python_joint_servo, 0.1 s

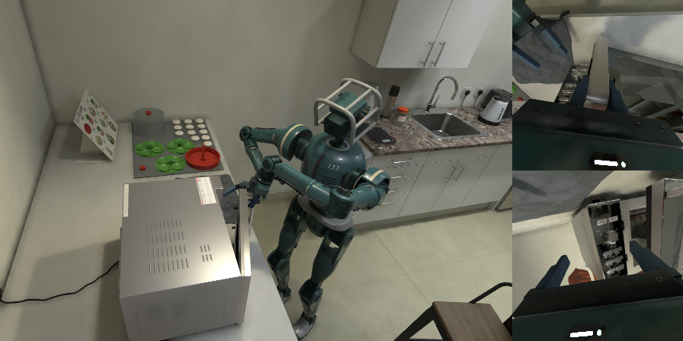R joints 2 72 -63 140 -57 -71 -75, 366 -260 1010, 99 -2 -15, 2 100 0, 110. L joints 108 5 -93 97 -86 77 54, 408 -100 1146, 22 -18 -96, 62 78 0, 33. Torso joints 484. Base. Camera 1153 611 2056, -59 -56 -59, -74 66 11
right.servo_j([0.032, 1.261, -1.094, 2.446, -1.002, -1.236, -1.306])
right.gripper.move(0.110)
left.servo_j([1.886, 0.095, -1.618, 1.688, -1.494, 1.342, 0.938])
left.gripper.move(0.033)
torso.move(0.484)
base.move(0.000, 0.000, 0.000)

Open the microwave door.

right.servo_j([0.035, 1.257, -1.094, 2.446, -0.997, -1.236, -1.313])
left.servo_j([1.882, 0.266, -1.588, 1.925, -1.479, 1.331, 0.870])
left.gripper.move(0.020)
